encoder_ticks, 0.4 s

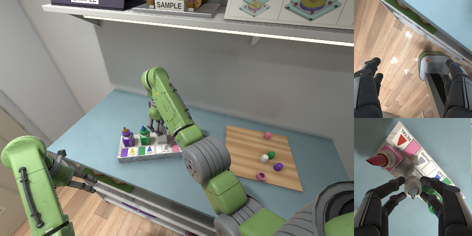R joints -19 26 74 11 124 143 10, 584 -23 136, 0 0 -100, -68 73 0, 29, tips 19 -23 147, 18 23 146, -18 23 147, -18 -22 146. L joints 23 -39 96 61 74 -164 141, 395 334 74, 0 0 -100, 0 -100 0, 126, tips 18 74 147, 18 -74 147, -18 -74 147, -18 74 147. Torso joints 690. Base. Head -10 45. Camera 114 -13 669, 70 -12 -71, -17 -99 0
1829,2339,2888,2172,3457,3670,2164,29,19,-23,147,18,23,146,-18,23,147,-18,-22,146,2315,1606,3141,2741,2894,182,3650,126,18,74,147,18,-74,147,-18,-74,147,-18,74,147,690,0,0,2048,1935,2559

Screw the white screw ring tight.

1829,2338,2891,2170,3458,3669,1601,29,19,-23,147,18,23,146,-18,22,147,-18,-23,147,2315,1604,3146,2738,2891,185,3647,126,18,74,147,18,-74,147,-18,-74,147,-18,74,147,689,0,0,2048,1935,2559
